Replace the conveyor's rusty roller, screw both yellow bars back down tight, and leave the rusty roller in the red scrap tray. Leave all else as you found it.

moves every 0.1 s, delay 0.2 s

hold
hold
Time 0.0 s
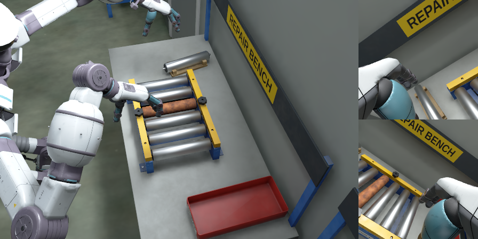C550 R461731450500600500596500526119t521486652i530630654m506630655e402735349 L480733571500600500403500474120t522514652i530370654m506370654e381727639

Li501500500m501500500
Li503500500m502500500
Li503500500m503500500
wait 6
Ri501500500m501500500
Ri503500500m502500500
Rm503500500
Ri502501500
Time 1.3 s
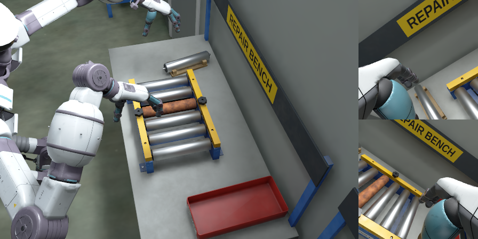C550 R461731450500600500597500526119t521486652i531629654m506630655e402735349 L480733571500600500403500474120t522514652i533371654m509370654e381727639

hold
Ri501500500
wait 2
B501498503
B503492510
B506485521
B510479530
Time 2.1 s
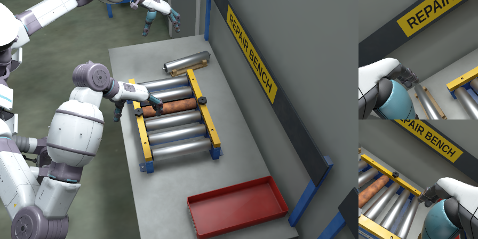C550 R461731450500600500596500526119t521486652i534630654m509630655e402735349 L479733571500600500403500474120t522514652i533371654m509370654e381727639

B512473537
B514470542
B515468545
B514468545
B513471542
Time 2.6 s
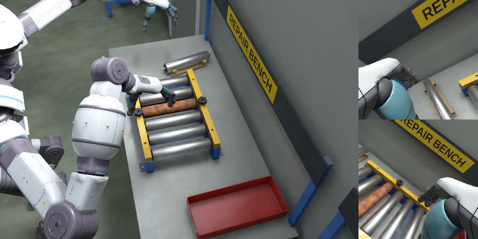C550 R474732460500600500593500538119t521486652i534630654m509630655e427735353 L477733582500600500407500463120t522514652i533371654m509370654e371727638

B512475536
B509480528
B506486520
B503493510
hold
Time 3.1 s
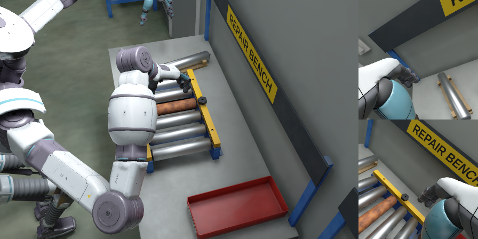C550 R487732475500600500586500551119t521486652i534630654m509630655e456735362 L473733596500600500414500449120t522514652i533371654m509370654e359727636

hold
hold
hold
hold
hold
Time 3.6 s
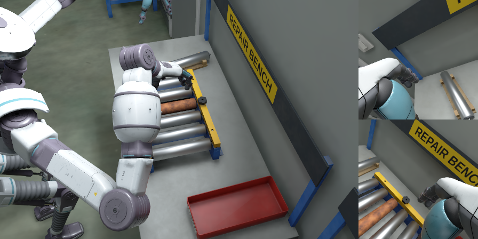C550 R488731477500600500585500552119t521486652i534630654m509630655e459735363 L472733597500600500415500448120t522514652i533371654m509370654e358727635

hold
R498500502501501501500
R497501503502501502500
R496502505503501503500
R495502506505502504500e498499498
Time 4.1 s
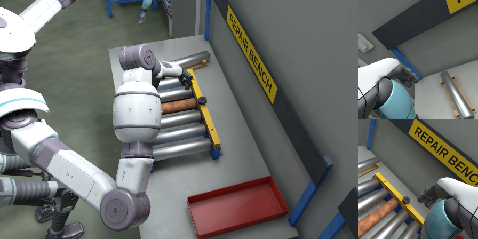C550 R488731477499600500586500552119t521486652i534630654m509630655e460735363 L472733597500600500415500448120t522514652i533371654m509370654e358727635

R493502507506503505500e497497497
R492502508506503507500e497498495
R490503510507503508500e497497496
R490503511508505509500e497498496
R488502512509506510500e497499496
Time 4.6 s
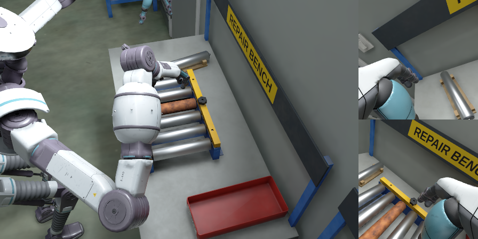C550 R484733481491599509587504549119t521486652i534630654m509630655e459734362 L472733597500600500415500448120t522514652i533371654m509370654e358727635

R487501513510506512500e496499494
R486501513511507514500e496499496
R484500513511508515500e495498494
R483500514511508516500e495499494
R483498515511509518500e495498493
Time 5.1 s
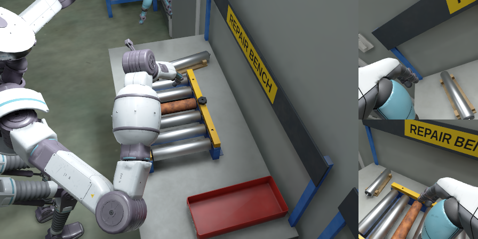C550 R476733489470591530591517539119t521486652i534630654m509630655e457733360 L472733597500600500415500448120t522514652i533371654m509370654e358727635

R483497514511510520500e495498494
R483495514511511522500e495499494
R483493514512513524500e493498492
R484492513511514526500e493498492
R485491512511514527500e492497492
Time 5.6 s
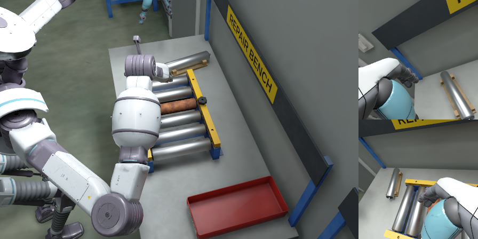C550 R466731497451570552587540529119t521486652i534630654m509630655e455733357 L472733597500600500415500448120t522514652i533371654m509370654e358727635

R487490512510514529500e493497493
R489488511509515531500e494499494
R492487510508516533500e493498492
R494487508508516535500
R497486507507516537500
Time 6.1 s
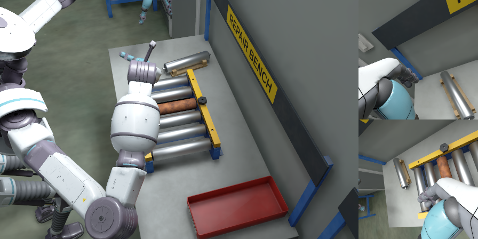C550 R458724505442528577561577518119t521486652i534630654m509630655e451731353 L472733597500600500415500448120t522514652i533371654m509370654e358727635

R500487506506517539500
R503488504505517540500e491497491
R505489503505516541500e490496490
R508490501504516542500e491498491
R511492500504515544500e491499492
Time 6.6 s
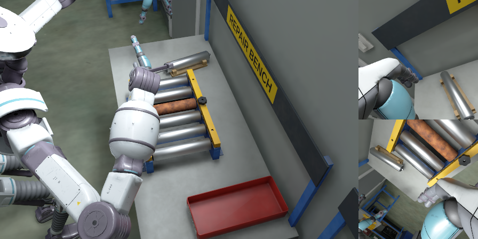C550 R458714510472480594494598519119t521486652i534630654m509630655e447731349 L472733597500600500415500448120t522514652i533371654m509370654e358727635

R513492499504515546500e492498492
R516493499504515548500
R518493499506514550500
R522491500509514552500
R527489502511515551500
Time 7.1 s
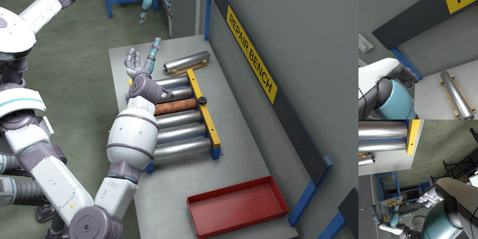C550 R466709510519471594433566534119t521486652i534630654m509630655e442730344 L472733597500600500415500448120t522514652i533371654m509370654e358727635

R530488504512515547500e503498502
R532488506512515540500e508497506
R534489507511515533500e511498509
R534491507510516527500e514498512
R535493505507517523500e514497513
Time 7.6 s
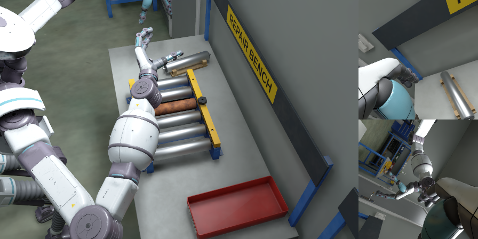C550 R483704511563494578423484561119t521486652i534630654m509630655e443730345 L472733597500600500415500448120t522514652i533371654m509370654e358726635

R534497502503517520500e514496513
R532500498501517518500e512496511
R529503495499517517500
R526505492497517516500
R523506489495516515500
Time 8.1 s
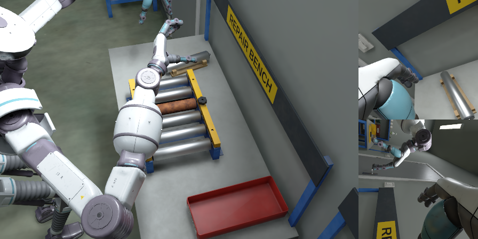C550 R503703512581520555460449576119t521486652i534630654m509630655e450728351 L472733597500600500415500448120t522514652i533371654m509370654e358727635

R519508486493515515500
R514509484492514515500
R510510481492513515500
R507512477492512517500e501490503
R504515474493512519500e499488501
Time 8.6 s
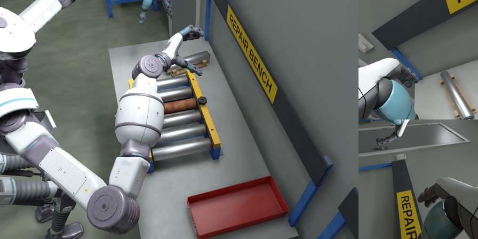C550 R516710503582552525504453588119t521486652i534630654m509630655e454723356 L472733597500600500415500448120t522514652i533371654m509370654e358727635

R500516472495512519500e497492498
R498516470496511520500e495495495
R496516468498511521500e493495494
R494515468500512521500e491498490
R493515469501512520500e491501490
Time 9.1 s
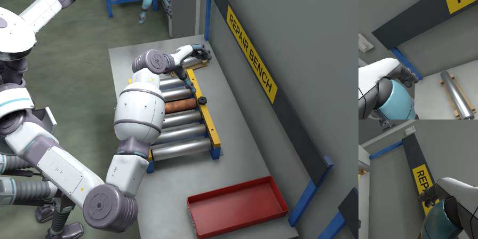C550 R516720486560580502537469588119t521486652i534630654m509630655e452719355 L472733597500600500415500448120t522514652i533371654m509370654e358727635

R492514470502512519500e490501490
R492513472502511518500e490503489
R492511475503510517500e490503490
R492510477503510515500e490503490
R492507480503509513500
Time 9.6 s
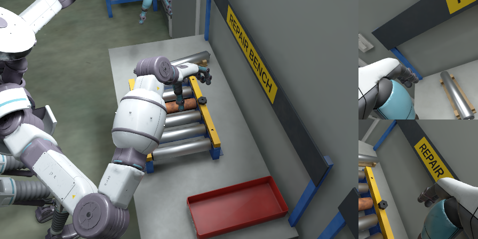C550 R510729470528596496563485576119t521486652i534630654m509630655e447720349 L472733597500600500415500448120t522514652i533371654m509370654e358727635

R492507484503508512500
R493506487502507510500
R495504489501505508500
R496503491501504506500
R497502494501503504500
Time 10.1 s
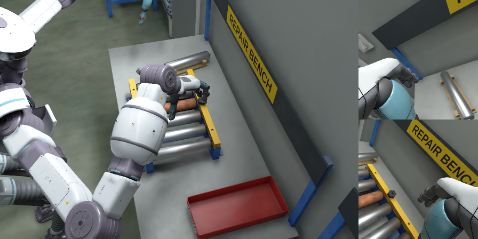C550 R505733460505600499576497565119t521486652i534630654m509630655e442722345 L472733597500600500415500448120t522514652i533371654m509370654e358727635

hold
hold
hold
R500500500
R501501501500499500500t500502501i500495501m500498500 L500500498500501500500t500498501i501505501m500502500
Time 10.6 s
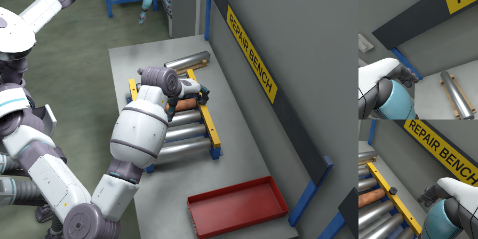C550 R504734458500600500579500562119t521486652i534630654m509630655e441723344 L472733597500600500415500448120t522514652i533371654m509370654e358727635

R503504507500497500500t500505501i500492501m500494500 L499502491500503500500t500495501i501508501m500506500
R506509514500494500500t500508501i500490500m500491500 L497505482500506500500t500492501i500510500m500509500
R510513523500491500500t500510501i500490500m500490500 L496508473500510500500t500490501i500510500m500510500
R513517529500489500500t500511501i500490500m500490500 L495509465500514500500t500489501i500510500m500510500
R516521535500486500500i500490500m500490500 L494510458500516500500i500510500m500510500
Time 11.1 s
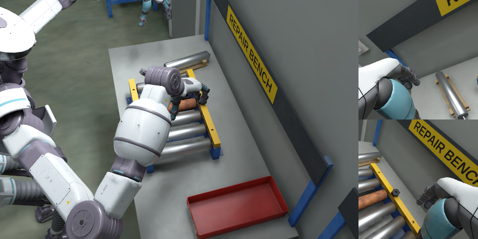C550 R505735461500600500575500566112t521490653i534621655m509624654e443722345 L471734593500600500412500452112t522510653i534380655m509376654e358728635

R517523538501484500500i500490500m500490500 L494512453500517500500i500510500m500511500e507508497
R517523539501484500500t500502498i500490500m500489500 L494512452499517500500t500498498i500510500m500511500e508505496
R517523539501485500500t500505499i500489500m500489500 L493511452499518500500t500495499i500510500m500511500e510508495
R517523540501484500500t500509500i500495500m500489500 L493511453499518500500t500491499i500505500m500510500e513510493
R517523539500484500500t500510500i500496500m500495500 L493513452499518501500t499490500i500504500m500505500e515510492
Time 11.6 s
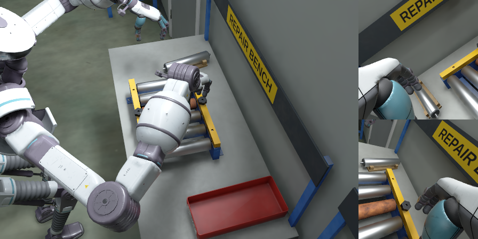C550 R514748482500600500553501585080t522503654i534602655m509606655e454720357 L468741568500600501401500483081t522497654i534398655m509395654e362732634

R516520535500486499500t500511500i500498500m500496500 L494512452499518501500t499489500m500504500
R513518529501489499500t500499500i500499500m500499500 L494512452499518500500t500499500i500501500m500501500
R509513522501492500500t500508500i500494500m500493499 L493511452499517500500t501491500i500506500m500506499
R506508515501494500500t500501500i500499500m500499500 L493511452499517500500t500499500i500501500m500501500
R503504507t500504500 L493511452499518500500t500496500
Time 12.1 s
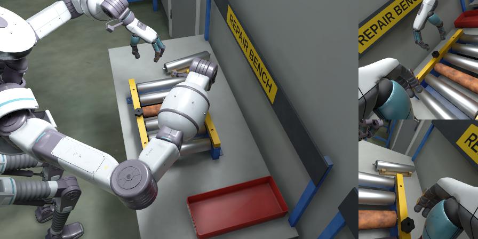C550 R522759501499600500529501596063t522514654i534597655m509597655e466721374 L464747541500600501402500517062t521485653i534403655m509403654e371737629

Rt500502500 L493512453500518500500e521507484
R500499499500500499500 L493512452500518500500e522507483
L493512452499517500500e523509481
L494512452499517500500e524510479
L494511454499517500500
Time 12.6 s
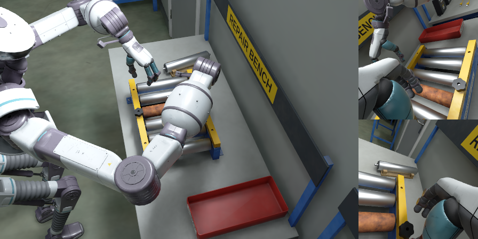C550 R523760504500600500526500597057t522519654i534596655m509596654e469721378 L461754514500600501413500549057t522481653i534404655m509404654e382742620

L494511458499516501500
L495510464499514500500
L496507472499510500500
L497504482500507500500
L498502491
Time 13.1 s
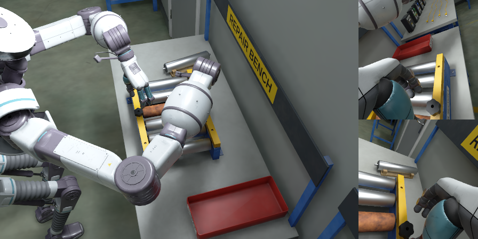C550 R523760504500600500526500597056t522519654i534596655m509596654e469722378 L458760492500600500431500572057t522481653i534404655m509404654e395747609

hold
hold
R500502501 L500501501
R499512503 L500511502
R498523506e501504501 L499521503499500500500
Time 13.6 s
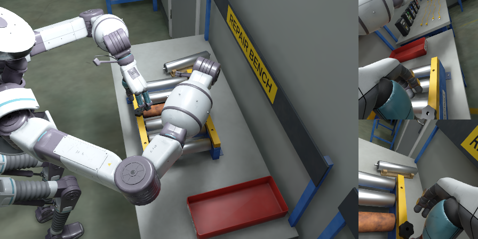C550 R523760504500600500526500597056t522519654i534596655m509596655e469722378 L457760488500600500434500575057t522481653i534404655m509404654e398748606

R498530505e501506501 L499528502
R499529503e500508499 L500528502
R500523500e500508499 L501521501
R500515499e499504498 L500513499
L499506499
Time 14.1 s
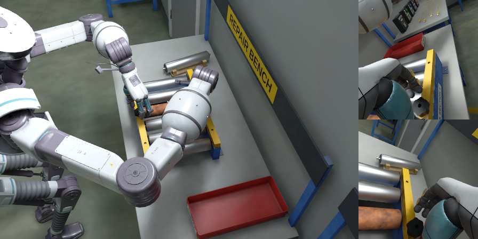C550 R523773506500600500526500597056t522519654i534596655m509596655e469724378 L457772489500600499434500575057t522481653i534404655m509404654e394755607

R500506500 L500502500
R500506500
R500506500500499501500
hold
hold
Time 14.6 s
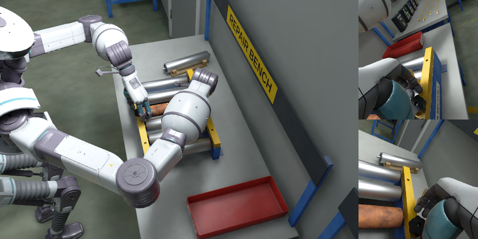C550 R523774506500600500526500597056t521520653i533596654m509596655e469725378 L456775489500600499434501575057t522481653i534404655m509404654e393757607

L501502500
Rt500500499 L501504500
L501505500
hold
Li500499500
hold
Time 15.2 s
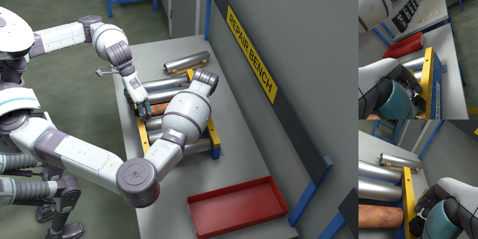C550 R522774506500600501525499597057t521519653i533596654m509596655e469725378 L456775489501600499434501575056t522481653i533405654m509404654e393758607

R500505499t501502501i501499501m500498500 L501503501t500499500i500501500m500502500
R500501499499500500500t500505501i500495500m500495500 L501500501t500495500i500504500m500505500
R499497499 L502496500
Rt500505500i500494500m500495500 Lt500495500i500504500m500505500
Rt500504500i500495500m500495500 Lt499495500i500504500m500505500
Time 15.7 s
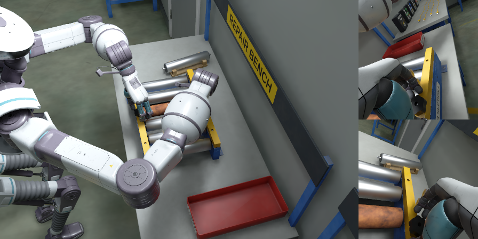C550 R522774506500600501525499597054t521521653i534595655m509594654e469725378 L457775489500600499434501575054t522479653i534405654m509406654e393758607

R500499500t500504500i500495500m500495500 Lt500496500i500504500m500505500
Rt500504500i500494500m500495500 Lt500496500i500504500m500505500
Rt500505500i500495500m500495500 Lt500496500i500504500m500505500
Rt500505500i500495500m500495500 Lt500496500i500504500m500505500
Rt500499500i500495500m500495500 Lt499500500i500504500m500505500
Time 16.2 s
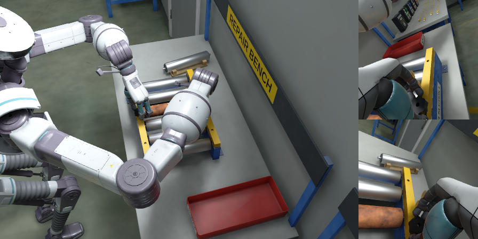C550 R522773506500600500525500597038t521527653i533586655m509586654e469725378 L457774489500600499434501575039t522472653i533412654m509414654e394757607

Rt500502500i500499500m501500500 Lt500501500i500504501m501500500
Rt501515497i499494498m500495498 L500500500m500499500
Rt503529492i498488496m499489495 Lt501485497i499504499m500507498
Rt504538487i498483494m499484493 Lt502473493i499510496m499513495
R500500500500498500500 L500500501500498500500t502473493i499511496m499513495
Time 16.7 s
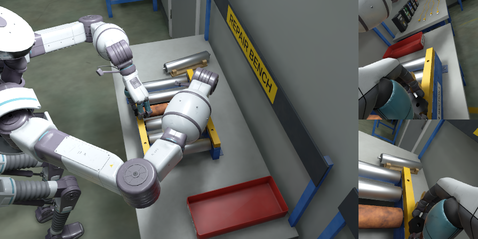C550 R522773506500600500525500597031t521530653i533582655m509581654e469725378 L457774489500600499434501575035t522472654i534417655m509417655e394756607

R500500501500485500500i498482494m499483493 L500500500500485500500t502474493i499512497m499513495
R500500501500471500500 L500499500500471500500t503473492i498512497m499514495
R500500501500465500500e511506521 L500500500500465500500t503471491i498513496m500515494e510490494
R499500501500464500500 L500500500500464500500t503467489i498515495m500516493
R500500501500464500500 L500499500500464500500t504464488i498517495m499518493
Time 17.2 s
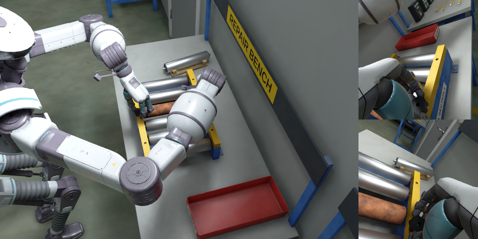C550 R522774505500600500497500600029t523532653i534581654m508580654e471727381 L457774489500600499415500553030t521469653i534418654m508419654e395755606

R500500501500464501500e514503534 L500500499500465500500e520487479
R499500501499465500500 L500500499501465500500e522466480
R499500501499467500500 L500500499501467500500e521450480
R499500501499479500500 L500500499501479500500e513463487
Rt501536488m500485494 L500500499501492500500
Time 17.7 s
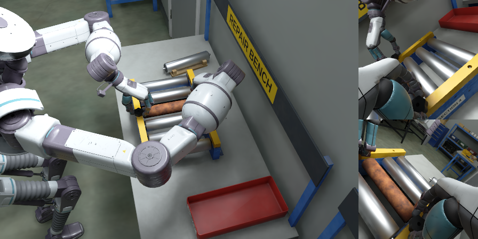C550 R522773506500600501436500576028t523532653i534581654m508580654e477729396 L457774489500600499401500490029t521469653i534419654m508420654e404747598

hold
R500500500500500501500
hold
R499500500500500500500
Rt500536488
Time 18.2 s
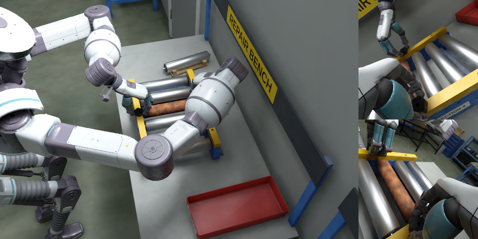C550 R522773506500600500427499568029t523532653i534581654m508580654e479729403 L457774489500600500403500477029t521469653i534419654m508420654e407737595

Rt499527492i498486496m500489496 Lt503472492i498512497m500513495
Rt500509498i499495499m500496499 Lt501490498i499504499m500505498e500493500
R500499501t501500500i500501500m500500499 L501499499t500501500i500499500m499500500e499488503
R500499500t501500500m500501500 Lm500499500e500492500
Rt500501500i500501500
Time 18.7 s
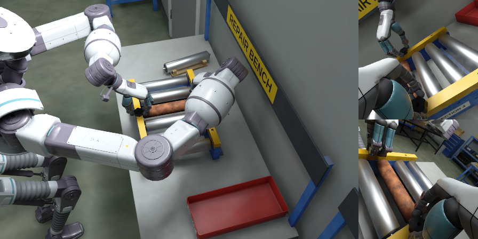C550 R522773506500600500426499568031t523530653i534582654m508580654e479729402 L457774489500600500403500477031t521470653i534418655m508419655e407736595

Rt500500499i500501500m500501500 L500500500t501500500i500499500m500499500
Rt500498500i500503500m500503500 Lt501502500i500497500m500497500
Rt499495500i499507500m500508500 Lt501505500i500494500m500492500
Rt499492500i499509500m500511500 Lt501508499i500491500m501490499
Rt499492500i499510500m500511500 Lt500508500i500490500m501489500
R499501501t499495500i500506500 L501500500t500504500m501493500
